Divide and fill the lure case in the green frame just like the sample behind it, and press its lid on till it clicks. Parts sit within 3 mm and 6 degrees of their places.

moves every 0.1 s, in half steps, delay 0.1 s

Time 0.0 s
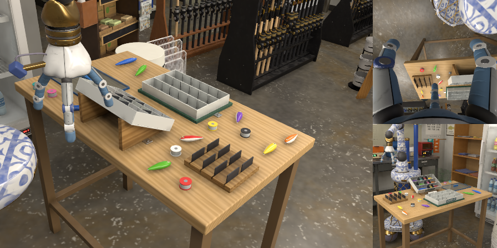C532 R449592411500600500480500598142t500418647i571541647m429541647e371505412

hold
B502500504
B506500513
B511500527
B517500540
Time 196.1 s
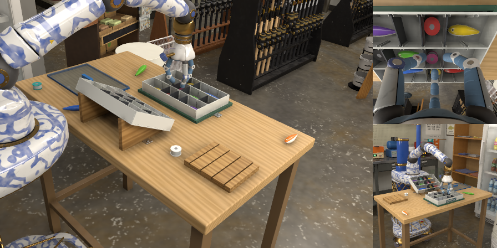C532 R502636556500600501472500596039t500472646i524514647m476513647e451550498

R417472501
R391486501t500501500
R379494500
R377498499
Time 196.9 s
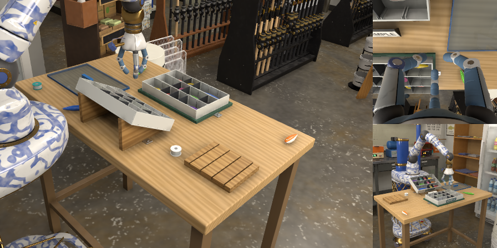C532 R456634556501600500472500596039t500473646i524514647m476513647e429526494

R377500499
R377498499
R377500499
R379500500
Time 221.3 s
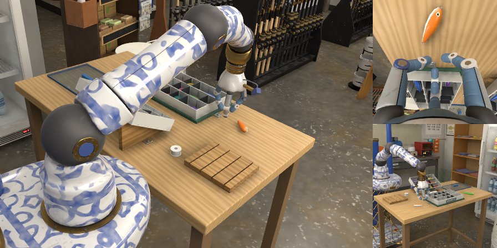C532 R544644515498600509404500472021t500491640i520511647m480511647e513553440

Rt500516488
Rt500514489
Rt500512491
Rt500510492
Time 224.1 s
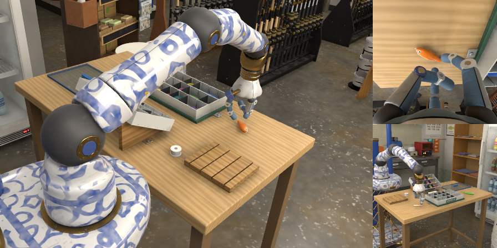C532 R556649509499600503475496597033t500528602i520511647m481511647e510557446

R500522500t500500499
R498516500t500500499
Rt500500501
R500502500t500500501
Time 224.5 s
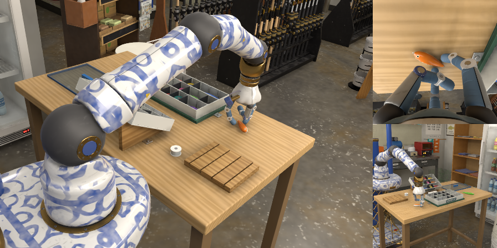C532 R555652509499600503475496597033t500528602i520511647m481511647e511559446

hold
Ri499500500
Ri499501500
R500502500t500500499
R500504500i499501500
Rt500500501
Rt500500501m499500500
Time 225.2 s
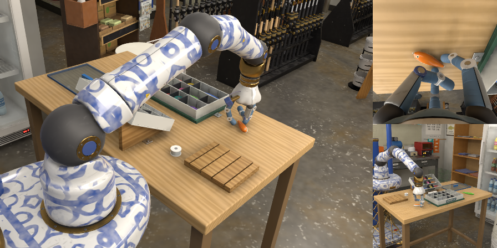C532 R555652509499600504475496597033t500528602i520511647m481511647e511559446

hold
hold
R500500500t500500499i499502500m499501501
R500496500i500502500
hold
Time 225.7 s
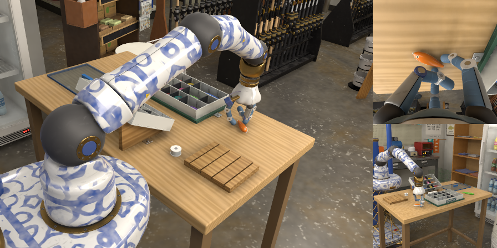C532 R555652509499600504475496597034t500528602i519513646m480512647e511559446

Rt500500501i501499500m501500500
Rt500500501
hold
Ri498498501m503498501
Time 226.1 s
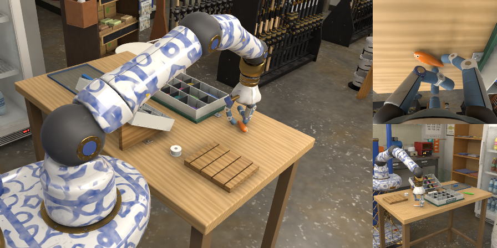C532 R555652509499600504475496597034t500528603i520512646m480512647e511559446

Rt500500499
Ri497498500m503498500
Ri497498500m504497499
Rt500500501i496498500m505497499
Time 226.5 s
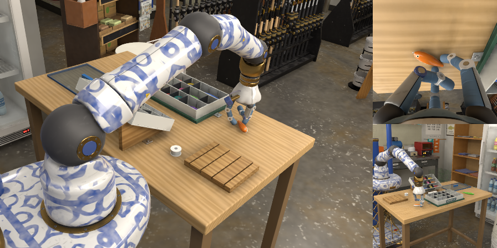C532 R555652509499600504475496597029t500528602i517510647m484510648e511559446

Rt500500501i496498500
Ri496498499m505497499
Ri495497498m505497498
Rt500500499i495497498m505497498
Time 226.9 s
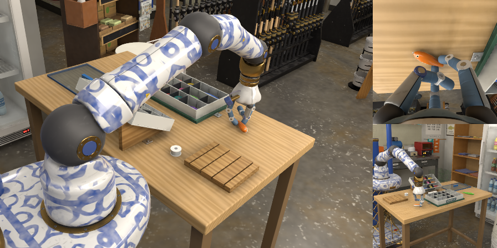C532 R555652509499600504475496597023t500528603i514508647m488507647e511559446

Rm506497497
hold
Rt500500501m506499498
Rt500499500m505500498
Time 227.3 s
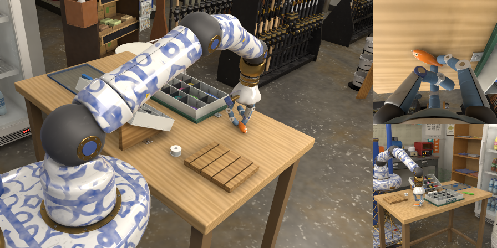C532 R555652509499600504475496597021t500528602i513506647m489505646e511559446

R500498500i495500498
R500494500
R500490500
R500478498
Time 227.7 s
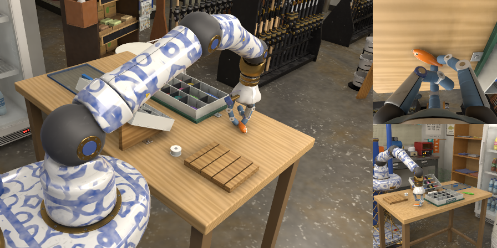C532 R555651509499600504475496597020t500528602i513506647m489505646e511558446

R498466500
R491448507502498502500
R482438516506494503500
R459438535507490505500
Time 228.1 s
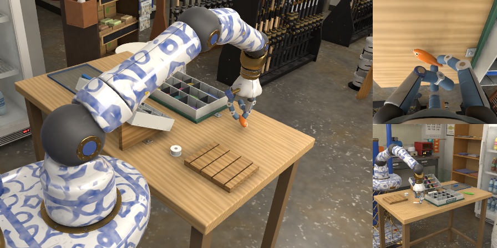C532 R554641511498600505473494596020t500528602i513506647m489505646e509553445

R438444554511488506500
R422458570515484508500
R413474577517482508500
R408486582519480509500
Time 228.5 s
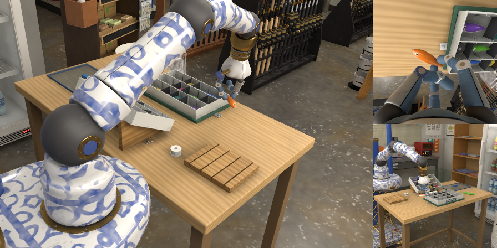C532 R540633522493599513465485592020t500528602i513506647m489505646e504550447

R406494582521478507500
R406498580523478507500
R408500580523480507500
R410502583523480507500
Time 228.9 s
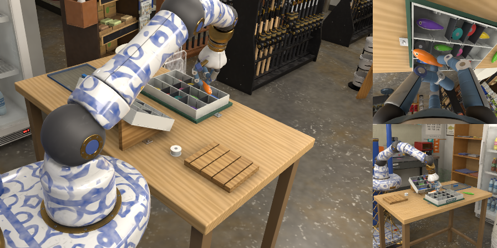C532 R518631543484595528451468581020t500528602i513506647m489505646e500552451

R410502583524480505500
R410500579522484505500
R413500575520486505500
R424502566516488502500
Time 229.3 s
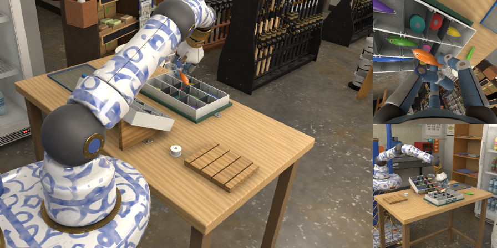C532 R499631560476589539443455569020t500527602i513506647m489505646e494558458

R440506556512492502500
R461514537508496501500
R479522519506498501500
R493516507
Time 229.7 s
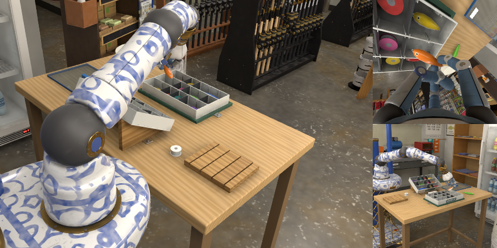C532 R489634568474587543440451563020t500528602i513506647m489505646e490564463

R498506502
hold
hold
R514506502500494500500
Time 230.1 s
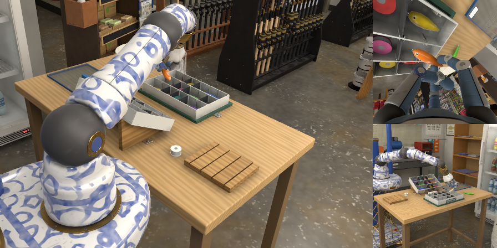C532 R489635569474586544440450563020t500528602i513506647m489505646e490565463

R522514505500490500500
R518522504500492500500
R506522501
R502526498
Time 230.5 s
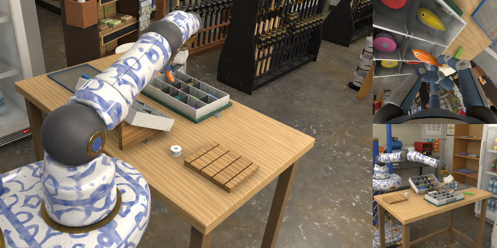C532 R492639570472586542437450560020t500528602i513506647m489505646e490572465

R502530498
R502530498
R502524498
R502514498
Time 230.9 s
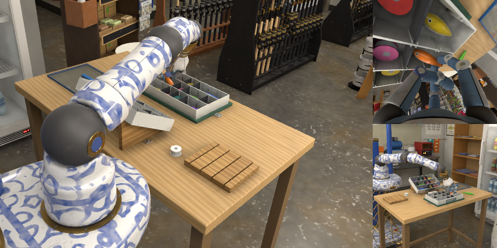C532 R492645569472586542437450560020t500528602i513506647m489505646e491574465

R500508498
hold
hold
Rt500499499i497499499
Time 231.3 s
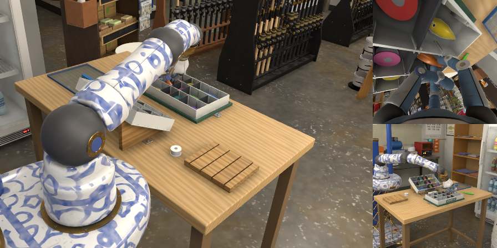C532 R492646569472586542437450560020t500527602i512507646m488505646e491574465

hold
Ri503502500m497502500
Rt500500498
hold
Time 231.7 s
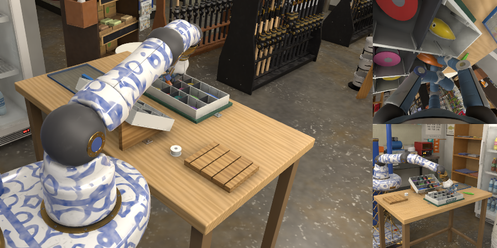C532 R492646569472586542437450560021t500527600i513508646m487506646e491574465

Ri504501500m497501500
hold
Rt500501500i506500501m497501500
Rt500501501i508500502m496501500
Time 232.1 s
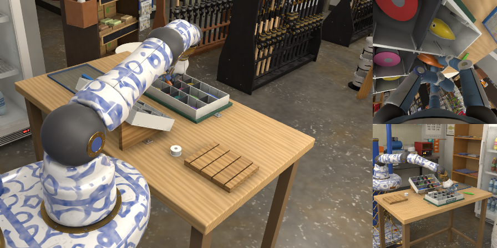C532 R492646569472586542437450560023t500527599i513509645m486507645e491574465

Rt500501502i508499502m495501501
Rt500501502m493502502
hold
hold
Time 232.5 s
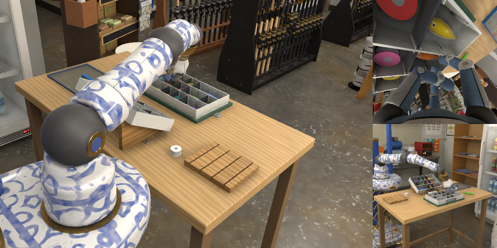C532 R492646569472586542437450560025t500528601i514509645m485507645e491574465

R500484500
R500466500
R500448500i498501501m501500501
R500444500i496502500m503500500
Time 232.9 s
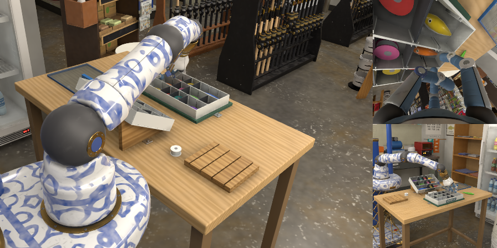C532 R492638569472586542437450560030t500529601i518509647m481509647e491571465

R500462500t500500501m503500500
Rm501501500
hold
hold
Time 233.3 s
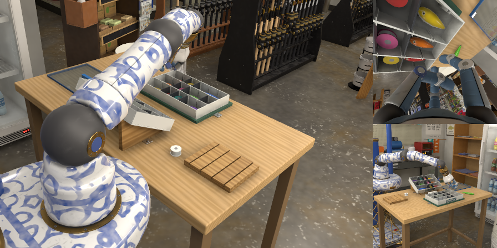C532 R492635569472586542437450560029t500529602i516510647m483509647e491569464

hold
Rt500503504i499500502m501500502
Rt500506515i497500504m502499504
Rt500506523i501504508m497501508
Rt500501521i498503506m501499506
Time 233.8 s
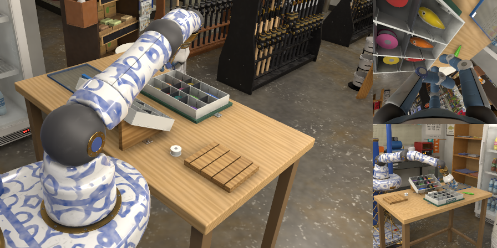C532 R492635569472586542437450560032t500533614i516511650m483509650e491569464

Rt500497513i496501503
hold
Rt500502499i496498500m504498500
Rt500498501i496497497m504497497
